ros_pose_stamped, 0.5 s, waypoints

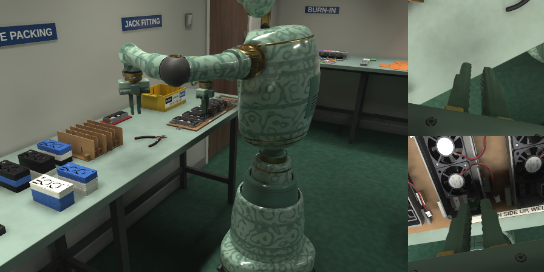R 399 -92 53, 0 4 -100, -4 -100 -4, 13. L 442 411 193, 1 0 -100, -72 -70 -1, 13. Base. Camera -357 1397 607, 42 -82 -38, -89 -46 0
right_pose: {position: {x: 0.3994, y: -0.0922, z: 0.0528}, orientation: {x: -1.000, y: 0.019, z: 0.000, w: 0.021}}
right_gripper: {position: 0.0134}
left_pose: {position: {x: 0.4417, y: 0.4105, z: 0.1930}, orientation: {x: -0.921, y: 0.389, z: -0.003, w: 0.001}}
left_gripper: {position: 0.0135}
base: {forward: 0.0000, left: 0.0000, turn_left: 0.000}

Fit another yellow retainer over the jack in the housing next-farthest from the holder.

right_pose: {position: {x: 0.4241, y: -0.2726, z: 0.0793}, orientation: {x: -0.998, y: 0.018, z: -0.054, w: 0.012}}
right_gripper: {position: 0.0164}
left_pose: {position: {x: 0.4415, y: 0.4102, z: 0.1933}, orientation: {x: -0.921, y: 0.389, z: -0.003, w: 0.002}}
base: {forward: 0.0001, left: 0.0001, turn_left: 0.000}
